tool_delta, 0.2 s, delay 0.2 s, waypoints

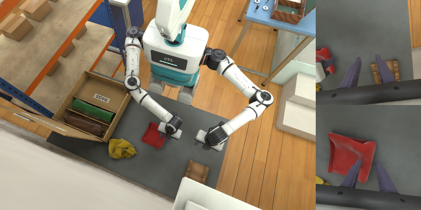R 19 1153 286, -19 98 -4, 91 16 -38, 42. L 219 1040 214, -9 99 4, 88 10 -46, 42. Base. Camera 1983, -2 91 41, 100 2 0

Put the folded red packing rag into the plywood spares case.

R501501508500500500500 L500501500 B500500500
